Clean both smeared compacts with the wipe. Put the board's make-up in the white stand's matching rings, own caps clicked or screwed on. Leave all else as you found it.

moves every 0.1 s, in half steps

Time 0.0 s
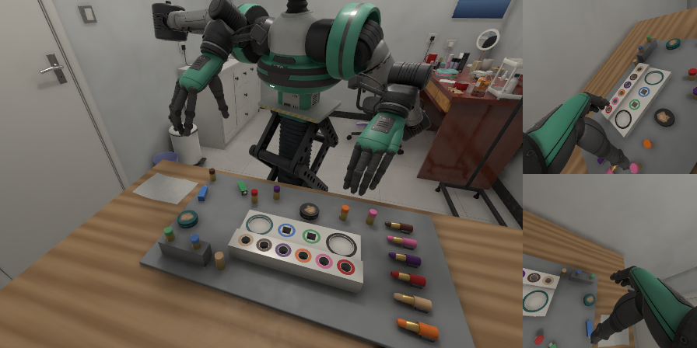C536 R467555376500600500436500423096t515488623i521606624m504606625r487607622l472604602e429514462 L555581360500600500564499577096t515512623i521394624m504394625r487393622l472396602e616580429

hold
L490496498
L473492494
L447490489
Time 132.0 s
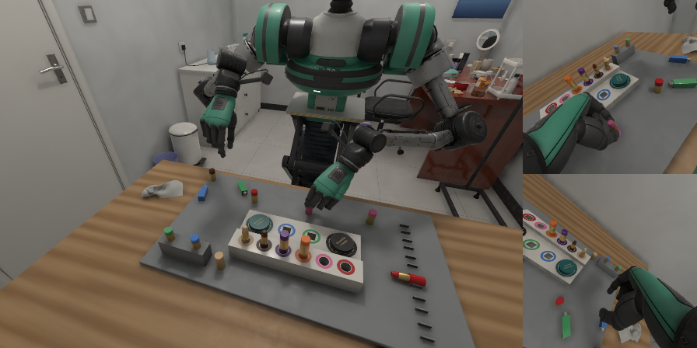C536 R474581389500600500469500405018t515524624i515570625m506543575r490540566l479539559e448572481 L532614374473594521563500577004t515467625i516439626m506457574r490460566l479461559e643578408

Lt500499499i500502499
Lt500495498i500506498r500500499
Lt500490496i501510496m500500497r500500497l500500497
Lt501488496i502511496l501500497
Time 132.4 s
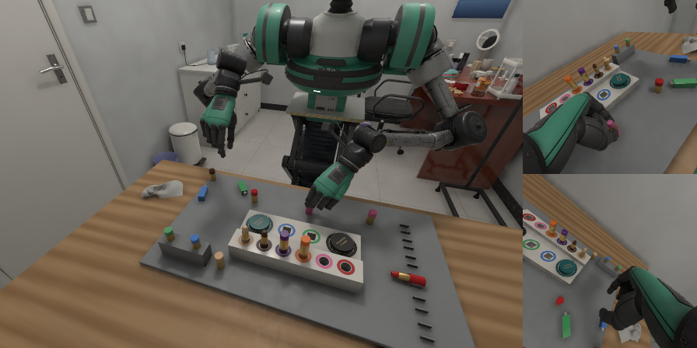C536 R474581389500600500469500405018t515524624i515570625m506543575r490540566l479539559e448572481 L532614374474594521563500577002t515466624i516441625m506457573r490460564l479461558e643578408

Lm500500497r500500497
Lm500500497r500500497l501499498
Lm500500497l501500498
Lm500500497r500500497l500500498
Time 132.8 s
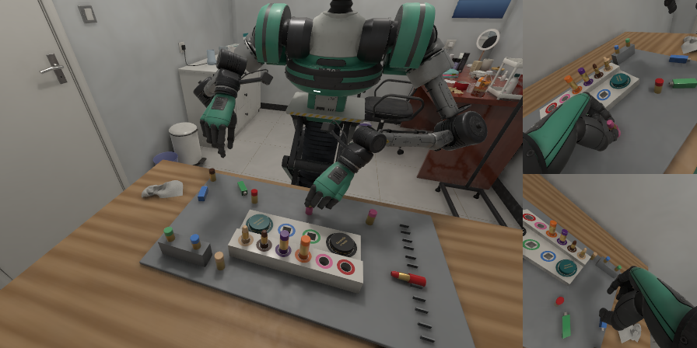C536 R474581389500600500469500405018t515524624i515570625m506543575r490540566l479539559e448572481 L532614374474594521563500577002t515466624i516441625m506456569r490460561l479460555e642578408

L500490500m500500497r500500497l500500498
L500474497
L500458479500502500500m500500497r500499497l500499498
L501452451500506500500
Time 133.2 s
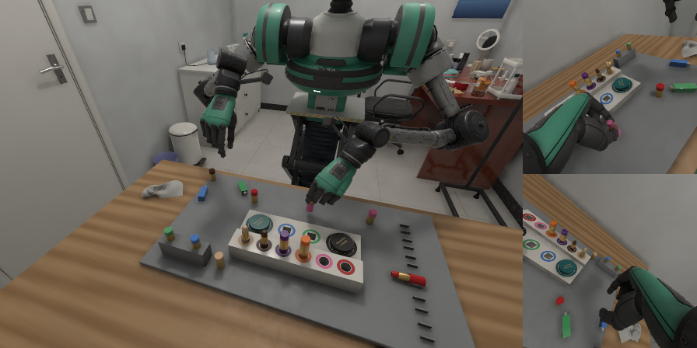C536 R474581389500600500469500405018t515524624i515570625m506543575r490540566l479539559e448572481 L532609372474594521564500577002t515466624i516441625m506456566r490459558l479460553e642577407

L501454424500508500500m500500497l500499498
L501456408501508501500
L500458401501508501500m500499498r500499499l500499499
L500458398500508500500
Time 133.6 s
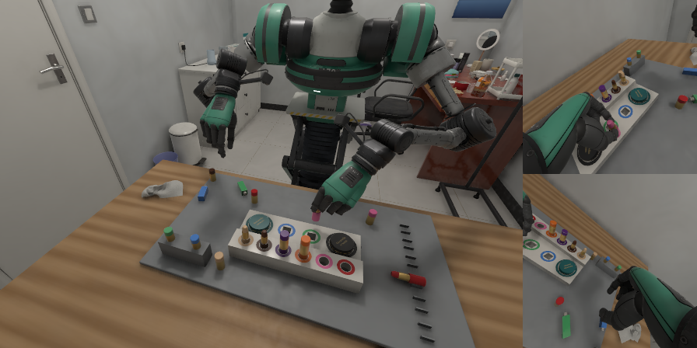C536 R474581389500600500469500405018t515524624i515570625m506543575r490540566l479539559e448572481 L532600354475594524569500573002t515466624i516441625m506456563r490459556l478459551e638572398

L502460397500508500500
L502464397500508500500t502489497r499498499
L501480402499508501500
L501506414497510500500
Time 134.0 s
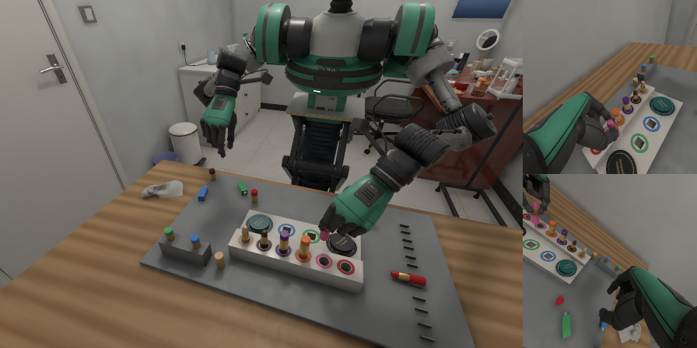C536 R474581389500600500469500405018t515524624i515570625m506543575r490540566l479539559e448572481 L532595334476594526573500568002t515466624i516441625m506455563r490457556l478458551e628567390

L499528436497508500500
L499536466500506500500
L499532490500502500500
hold
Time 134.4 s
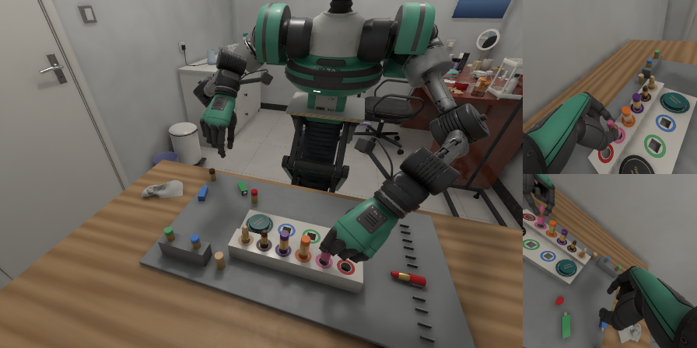C536 R474581389500600500469500405018t515524624i515570625m506543575r490540566l479539559e448572481 L532602327478594527576500565002t516466624i516441625m506455563r490457556l478458551e622566388

L501504501
hold
hold
hold
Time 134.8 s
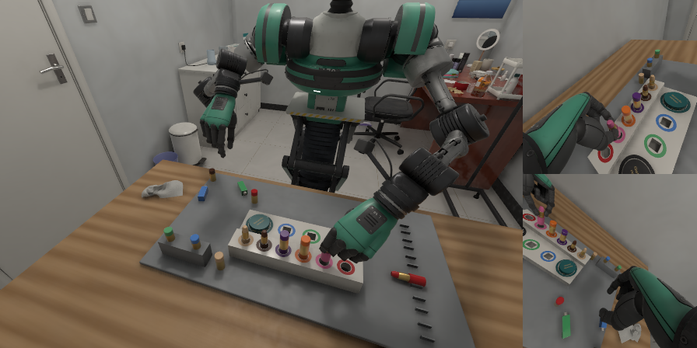C536 R474581389500600500469500405018t515524624i515570625m506543575r490540566l479539559e448572481 L532602328477594526576500565002t516466624i516441625m506455563r490457556l478458551e622566388

L500506503497500500500
L500512503494500500500
L500516503
L501514501
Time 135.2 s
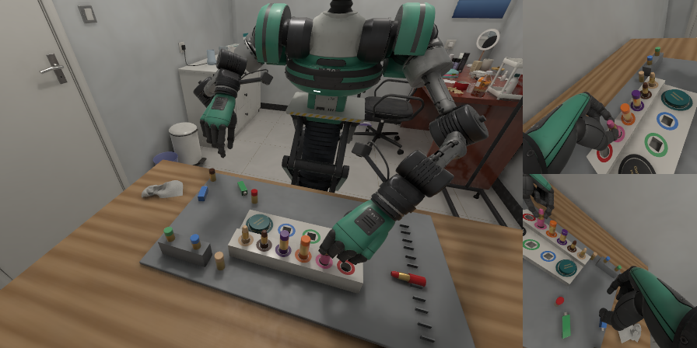C536 R474581389500600500469500405018t515524624i515570625m506543575r490540566l479539559e448572481 L532604328478594524576501565002t516466624i516441625m506455563r490457556l478458551e623567389

L500518500
L500520500
L500520500
L500518500
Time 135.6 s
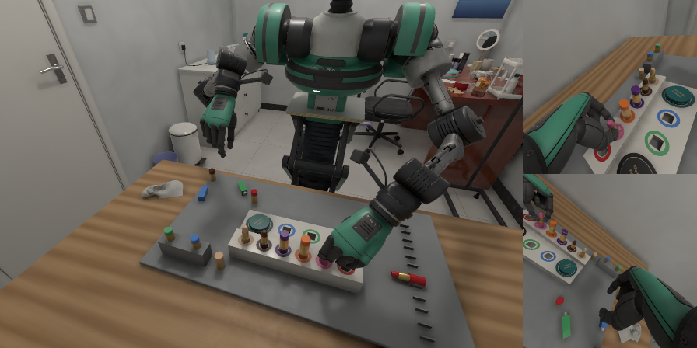C536 R474581389500600500469500405018t515524624i515570625m506543575r490540566l479539559e448572481 L532608328478594524576501565002t516466624i516441625m506455563r490457556l478458551e623568390

hold
hold
hold
L501502501t501495499i501506499
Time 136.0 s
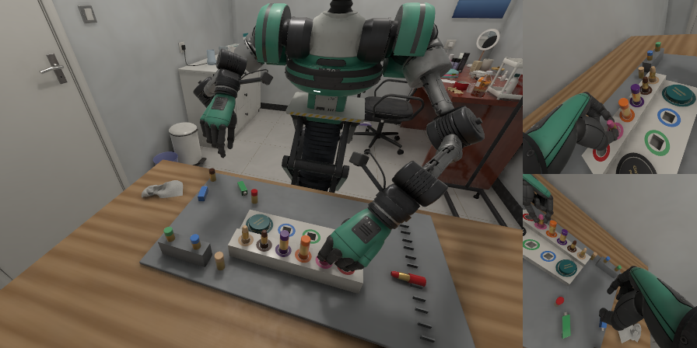C536 R474581389500600500469500405018t515524624i515570625m506543575r490540566l479539559e448572481 L532609328477594524576502565002t516466624i516441625m506455563r490457556l478458551e622569390

Lt500499500i500501500
Lt500501500i500499500
L500502500t500502500i500498500
Lt500502500
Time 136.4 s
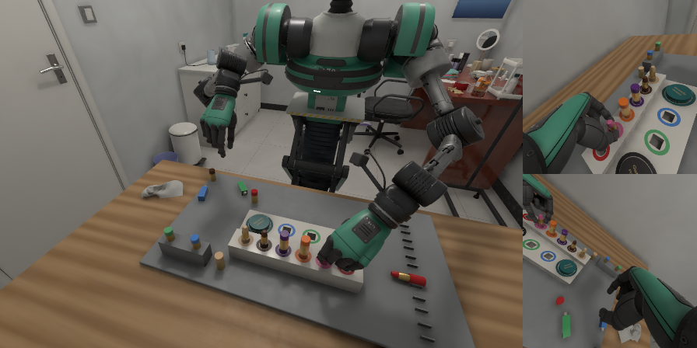C536 R474581389500600500469500405018t515524624i515570625m506543575r490540566l479539559e448572481 L532609328477594524576501565006t516468624i516438626m506455563r490457556l478458551e622569390

Lt500503500i500497500
Lt500506500i499495500m500501504r500502504l500501503
Li499495500
Lm500501508r500502507l501502506
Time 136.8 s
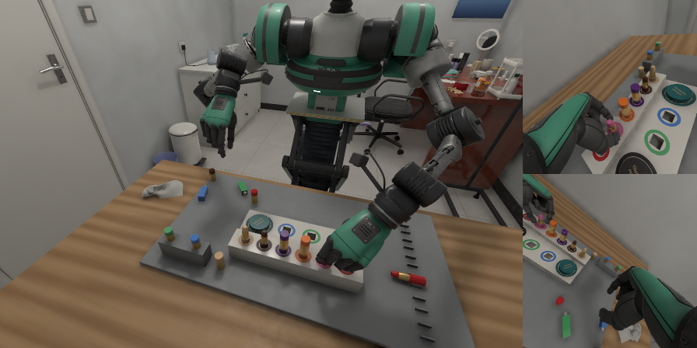C536 R474581389500600500469500405018t515524624i515570625m506543575r490540566l479539559e448572481 L532609328477594524576502565013t515473624i515433626m506456566r490459559l478459554e622569390

Lr500500504l501501503
L500494500t500502500i500498500r500500504l500500503
L500478500t500503500i500498500m500500502l500500502
L501458501496502498500m500500502r500500502e512482489
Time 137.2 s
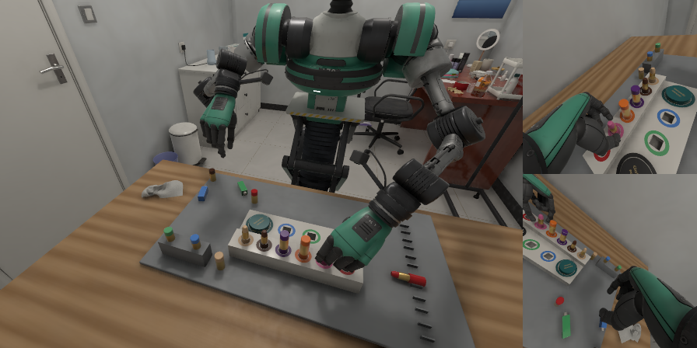C536 R474581389500600500469500405018t515524624i515570625m506543575r490540566l479539559e448572481 L532607328478595524576502565016t515475624i515431626m506457572r490459564l478460558e623569390

L505430506493504495500m500500502r500500502
L513418515491506492500m500500502l501500501
L535430536488508489500r500501501
L556460557487510488500r500501501
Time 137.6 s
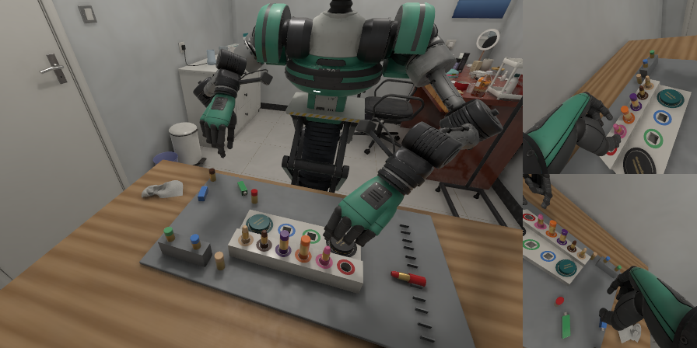C536 R474581389500600500469500405018t515524624i515570625m506543575r490540566l479539559e448572481 L537593332484597517579502562017t515476624i515430626m507457574r490459566l479460559e628564388

L571498571488510487500l500501501
L577524574491510490500
L577540574491508490500
L577542574492508491500
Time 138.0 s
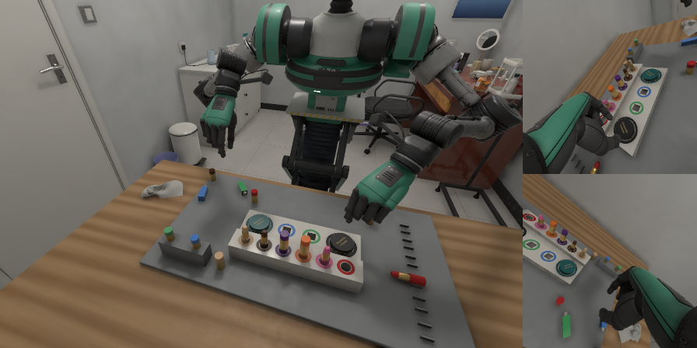C536 R474581389500600500469500405018t515524624i515570625m506543575r490540566l479539559e448572481 L552597346492599509582502557017t515476624i515430626m507457574r490460566l478461560e646563396

L574542574492508491500
L574540574492508491500
L570538569491506492500
L564534563492506491500
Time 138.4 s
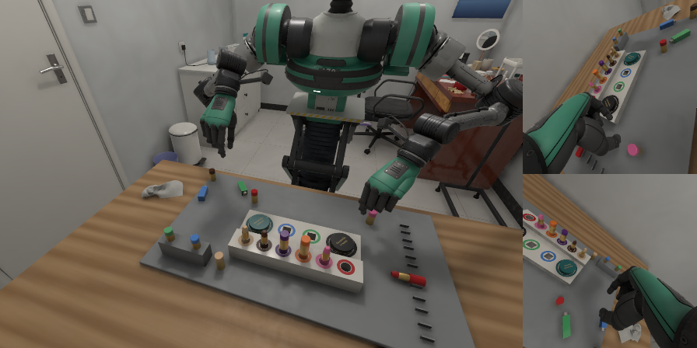C536 R474581389500600500469500405018t515524624i515570625m506543575r490540566l479539559e448572481 L567605360497600502584501553017t515476624i515430626m507457574r490460566l478461560e663557408

L550526547495506494500
L534516532496504496500
L516508515
hold
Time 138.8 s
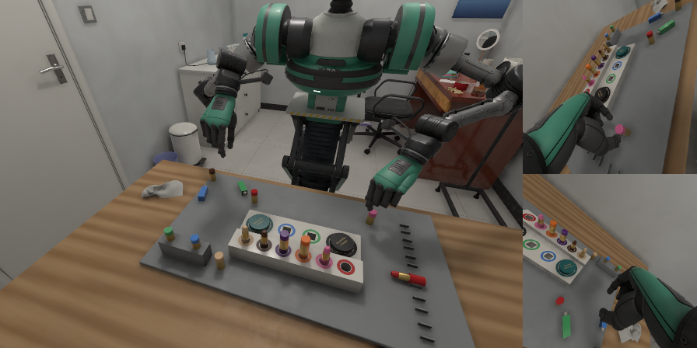C536 R474581389500600500469500405018t515524624i515570625m506543575r490540566l479539559e448572481 L573608365500600500586500552017t515476624i515430626m507457574r490460566l478461560e670549413

hold
L500500500
hold
hold
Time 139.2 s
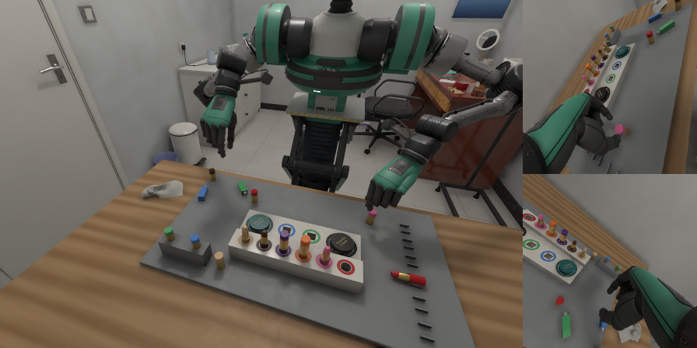C536 R474581389500600500469500405018t515524624i515570625m506543575r490540566l479539559e448572481 L573608365500600500586500552017t515476624i515430626m507457574r490460566l478461560e670549413

L500516503
L500532503501500499500t500498500i500504500
L501540501t500492500i500510500
L500532500t500488500i501512500
